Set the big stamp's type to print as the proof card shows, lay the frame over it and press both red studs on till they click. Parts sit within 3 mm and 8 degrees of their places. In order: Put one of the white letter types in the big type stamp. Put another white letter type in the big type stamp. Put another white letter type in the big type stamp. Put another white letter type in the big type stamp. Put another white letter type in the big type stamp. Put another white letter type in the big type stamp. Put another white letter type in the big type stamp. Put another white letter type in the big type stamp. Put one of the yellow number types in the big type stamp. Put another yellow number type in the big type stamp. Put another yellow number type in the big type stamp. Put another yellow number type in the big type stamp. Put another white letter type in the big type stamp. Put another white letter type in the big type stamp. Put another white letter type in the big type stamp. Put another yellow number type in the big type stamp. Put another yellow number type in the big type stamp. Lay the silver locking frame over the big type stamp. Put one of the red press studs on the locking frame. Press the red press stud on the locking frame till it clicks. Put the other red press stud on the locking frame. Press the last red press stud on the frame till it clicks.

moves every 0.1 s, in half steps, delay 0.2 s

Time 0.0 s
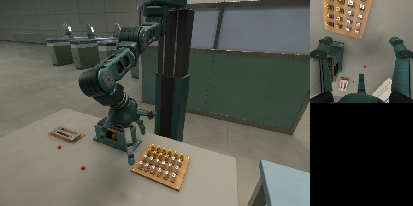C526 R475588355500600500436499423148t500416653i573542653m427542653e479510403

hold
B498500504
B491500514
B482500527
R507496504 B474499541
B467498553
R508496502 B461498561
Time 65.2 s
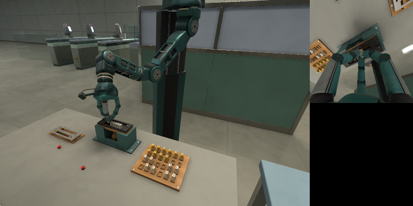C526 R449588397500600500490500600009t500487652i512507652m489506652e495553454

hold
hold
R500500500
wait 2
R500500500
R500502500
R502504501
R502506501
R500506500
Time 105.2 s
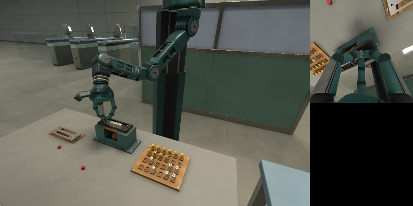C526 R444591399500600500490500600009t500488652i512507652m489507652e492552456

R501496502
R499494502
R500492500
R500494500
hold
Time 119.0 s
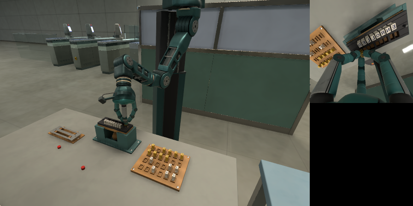C526 R468591396500600500490500600009t500488653i512507654m489506653e507563456

Rt500498500i502501500m498501500
Rt500498500i502501500m497502500
Rt500495499i504502499m496502500
Ri502501499
Rt500498499
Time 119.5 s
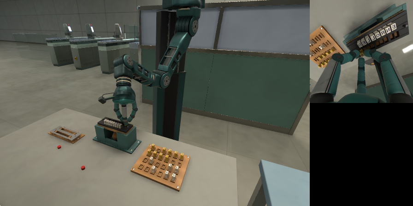C526 R468591396500600500490500600015t500485653i515509654m487508653e507563456

Ri499500500
hold
R500496500
R500490500
R500484500
R502480501
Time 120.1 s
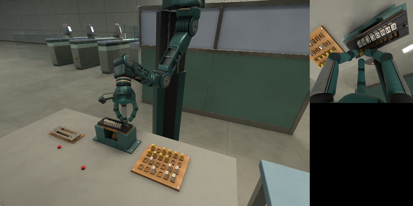C526 R468591396500600500490500600019t500482652i516509653m484509653e506562456

R502486501
hold
hold
R510500492
R522500481
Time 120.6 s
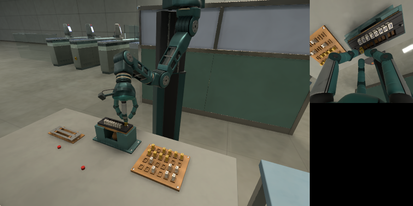C526 R468587396500600500490500600019t500482652i516509653m484509653e506562455

R537500471499500502500
R548502461501500502500
R559510452503500505500
R564520447
R564534449501500504500
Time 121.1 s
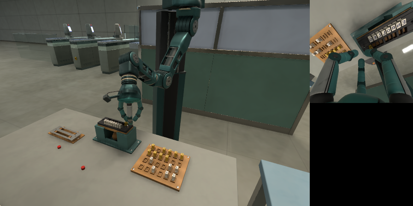C526 R477588389498600501490499600019t500482652i516509653m484509653e512562451

R558544454501500504500
R548548461501500504500
R535546470
R524538480499500502500
R518528486
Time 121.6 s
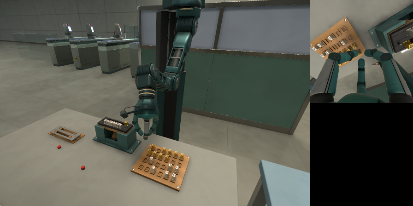C526 R492599376495600503490496599019t500482652i516509653m484509653e521563448

R510514494
R502504499
hold
hold
R500510500
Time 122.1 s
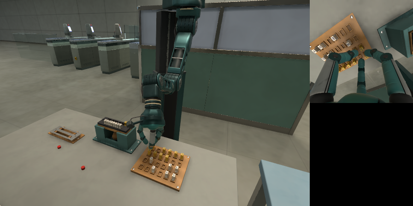C526 R495604374494600503490497599019t500482652i516509653m484509653e522564448

R500522500
R500526500
R500526500
R499524502
R499520502
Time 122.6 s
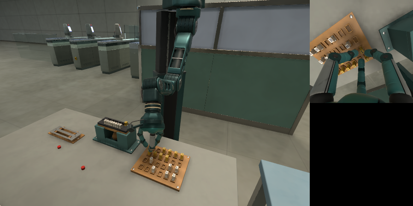C526 R495609374494600503490496599019t500482652i516509653m484509653e523564449

R500516500
R502510501
R502506501
hold
hold
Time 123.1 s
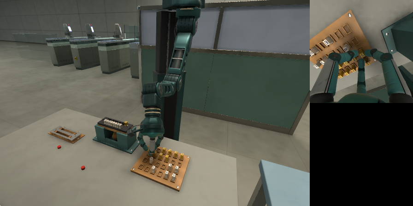C526 R495613374494600503490497599019t500482652i516509653m484509653e523565449

Rt500502501i497498500m503498500
Rt500504501i495497500m505497500
Rt500505500i494497499
Rt500506499i494497499m505497499
Rt500502499i499499499
Rt500504498i495497497m505497497
